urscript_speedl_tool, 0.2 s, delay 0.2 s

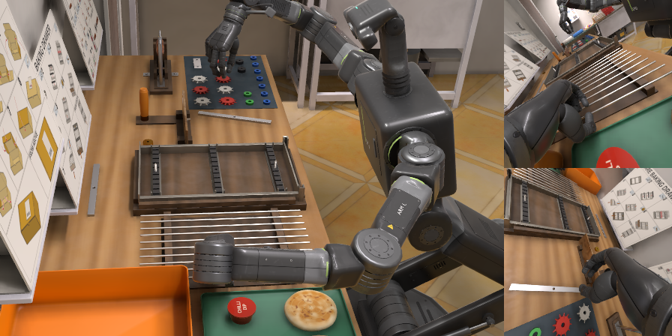R -36 831 1793, 0 100 0, -54 0 -84, 22, tips 15 28 124, 24 65 125, 6 65 125, -10 40 66, -21 40 59. L -1 953 1081, 13 95 27, 12 25 -96, 5, tips 18 -33 106, 18 -61 108, 6 -43 74, -10 -40 66, -21 -39 59. Base. Camera 1803, 3 54 84, 100 -5 0

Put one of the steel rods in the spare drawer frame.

speedl(in_tool([0.000, 0.000, 0.000, 0.00, 0.00, 0.00]), a=5) # right
rq_move(196) # right
set_thumb([0.000, 0.000, 0.000]) # right
set_index([0.000, 0.000, 0.000]) # right
set_middle([0.000, 0.000, 0.000]) # right
set_ring([0.000, 0.000, 0.000]) # right
set_little([0.000, 0.000, 0.000]) # right
speedl(in_tool([0.001, -0.002, 0.020, 0.00, 0.00, 0.00]), a=5) # left
rq_move(242) # left
set_thumb([0.000, 0.000, 0.000]) # left
set_index([0.000, 0.000, 0.000]) # left
set_middle([0.000, 0.000, 0.000]) # left
set_ring([0.000, 0.000, 0.000]) # left
set_little([0.000, 0.000, 0.000]) # left
set_base([0.000, 0.000, 0.00])
